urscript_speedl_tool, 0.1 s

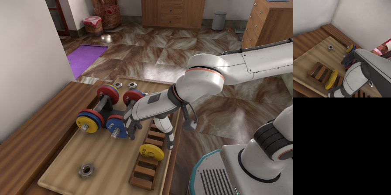R -9 473 344, 0 100 -1, -96 0 30, 116, tips 31 -4 177, 30 128 178, 6 139 178, -18 116 173, -38 124 156. Base. Camera 596, -3 65 76, 100 4 0

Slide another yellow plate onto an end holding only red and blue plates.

speedl(in_tool([0.003, -0.004, 0.014, 0.00, 0.00, 0.00]), a=5)
rq_move(39)
set_thumb([0.000, 0.000, 0.000])
set_index([0.000, 0.000, 0.000])
set_middle([0.000, 0.000, 0.000])
set_ring([0.000, 0.000, 0.000])
set_little([0.000, 0.000, 0.000])
set_base([0.000, 0.000, 0.00])
